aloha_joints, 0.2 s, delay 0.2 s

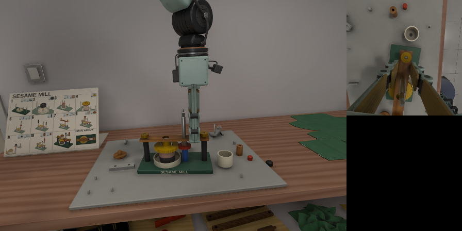R joints 58 39 102 0 39 41, 437 -657 129, 0 1 -100, -98 17 0, 34. Torso joints 160. Base. Camera -128 -547 372, 95 -7 -30, -10 -99 -6
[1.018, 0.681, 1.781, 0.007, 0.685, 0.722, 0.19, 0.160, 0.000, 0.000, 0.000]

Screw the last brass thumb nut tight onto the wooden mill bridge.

[1.035, 0.674, 1.798, 0.004, 0.675, 0.520, 0.16, 0.160, 0.000, 0.000, 0.000]
